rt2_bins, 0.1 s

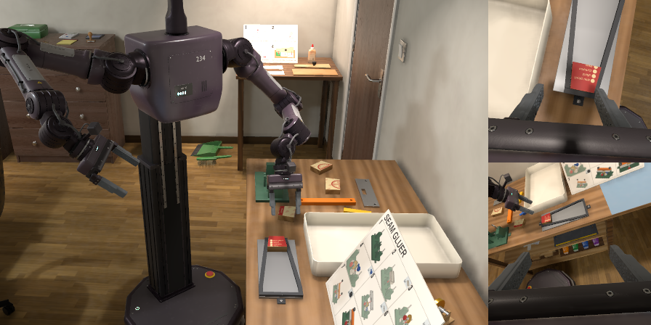R 384 -358 1149, 39 66 -64, 70 -66 -25, 110. L 464 137 900, 39 -24 -89, -52 -86 0, 71. Base. Camera 1450 -805 1740, -71 55 -44, 61 79 1

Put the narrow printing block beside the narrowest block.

0 128 128 128 128 128 128 0 128 128 128 128 128 128 90 129 123 139
